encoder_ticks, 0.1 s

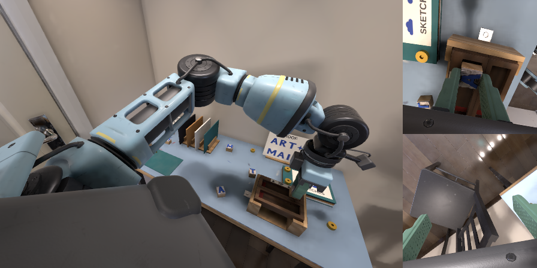R joints 158 43 -89 109 -53 106 -108, 388 -190 324, 0 0 -100, 0 100 0, 110. L joints 139 28 -111 95 -73 78 0, 532 133 96, 0 1 -100, -88 -47 -1, 26. Torso joints 375. Base. Head 57 35. Camera 173 74 454, 44 69 -57, 84 -54 0
3849,2542,1039,3292,1446,3251,816,110,3632,2366,788,3123,1212,2938,2043,26,375,0,0,2048,2701,2444

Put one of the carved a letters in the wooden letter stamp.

3849,2542,1039,3292,1446,3251,815,110,3623,2367,784,3125,1204,2930,2046,22,375,0,0,2048,2700,2445
